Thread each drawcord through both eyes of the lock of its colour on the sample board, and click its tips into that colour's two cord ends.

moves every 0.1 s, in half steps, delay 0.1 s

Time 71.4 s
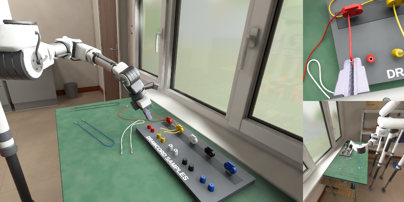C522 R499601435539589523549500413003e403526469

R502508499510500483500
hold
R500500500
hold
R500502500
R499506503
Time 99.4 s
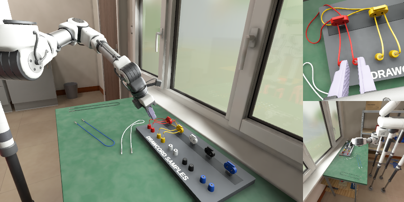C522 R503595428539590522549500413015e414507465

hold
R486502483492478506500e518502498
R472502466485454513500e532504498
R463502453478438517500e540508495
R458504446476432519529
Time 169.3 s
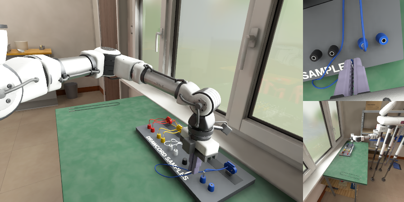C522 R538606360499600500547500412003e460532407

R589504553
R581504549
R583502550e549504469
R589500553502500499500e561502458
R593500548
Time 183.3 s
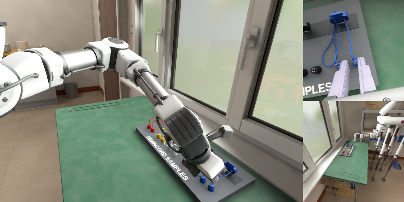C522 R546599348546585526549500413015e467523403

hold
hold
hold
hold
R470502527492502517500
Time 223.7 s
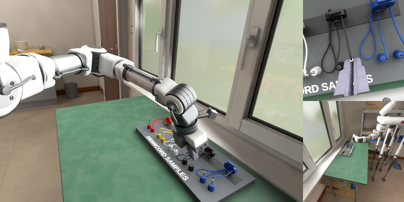C522 R537601369534592519550500413003e447531411

R495512496517500472500
R499510498509500484500
R500502500503500493500
R501500502
hold
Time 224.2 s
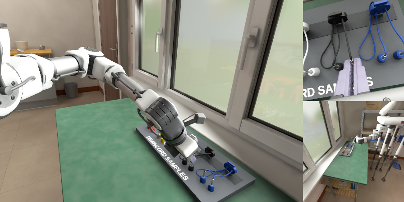C522 R536602369549583528549500413003e443533413

hold
hold
R500504500
R498510501
R497512499
R497512499
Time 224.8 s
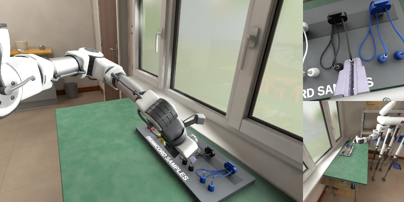C522 R536603369549583528549500413003e443534413

R498510501
R500510500
R500508500
R500510500
hold
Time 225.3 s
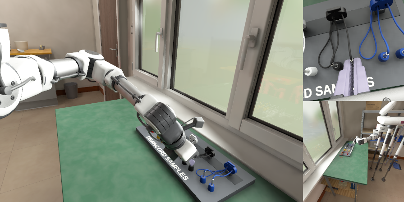C522 R535606369549583528550500413003e443536413

hold
hold
R500510500
R500516500
R500520500
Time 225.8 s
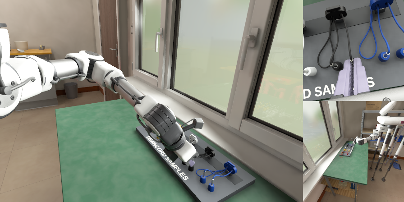C522 R535607369549582528550500413003e443536412

R500524500
hold
hold
R500506500e504492499
R500502500499500503512
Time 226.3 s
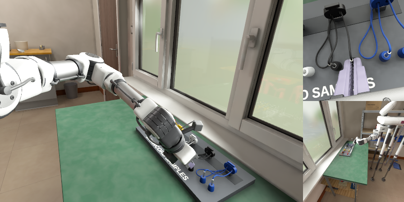C522 R535608369550582528550500413003e443538412

hold
hold
hold
hold
hold
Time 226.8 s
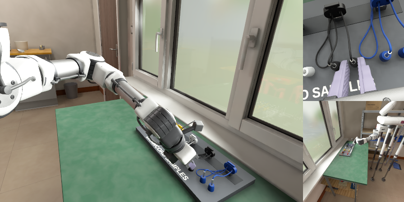C522 R535609369549582528550500413015e443537412

R499494498498500501500
R496474498493500512500
R493454497489500520500
R493442497487500523500
R493444497487500523500e509448496
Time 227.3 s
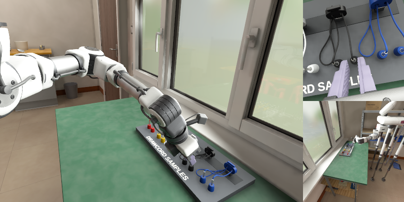C522 R534602368541588524550500413015e444533412

R496464498491500516500e509464496
Re502488499
hold
hold
R500498500
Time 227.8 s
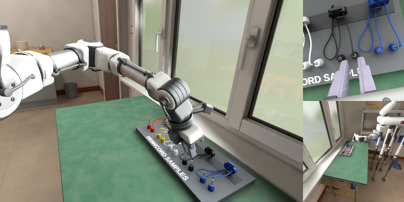C522 R534596368533593519550500413015e444526412

hold
R490490500499500503534
R473468499497500507500
R460448501494500509500
R452440501493500512500
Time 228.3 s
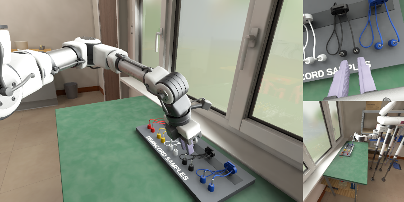C522 R530591368530594518550500413015e443524412

R454442500493500512500e463462503
R457448498495500511500
R468462500496500508500
R484482501
hold
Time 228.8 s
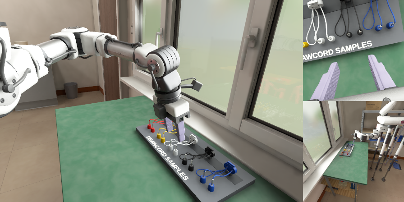C522 R520578367523597513550500413049e433516413

hold
R502500499
hold
hold
hold
hold
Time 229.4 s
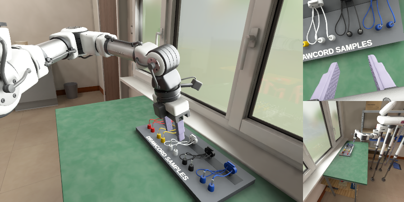C522 R520578367522597513549500413049e433516413

hold
hold
hold
hold
hold
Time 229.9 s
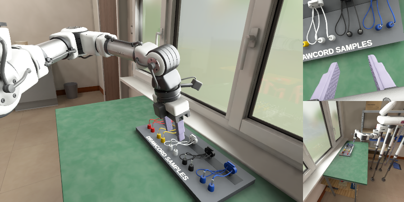C522 R520578367523597513550500413049e433516413

done
